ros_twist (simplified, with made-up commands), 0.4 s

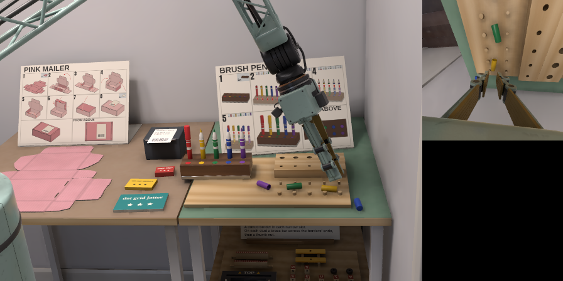R 621 -713 854, -19 -39 -90, 97 -23 -11, 24. Base. Camera -761 -641 1519, 91 16 -38, 14 -99 -9

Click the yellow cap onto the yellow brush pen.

twist: {linear: {x: -0.003, y: 0.001, z: -0.028}, angular: {x: 0.00, y: 0.00, z: 0.00}}
gripper: {position: 0.024}
cmd_vel: {linear: {x: 0.000, y: 0.000}, angular: {z: 0.000}}
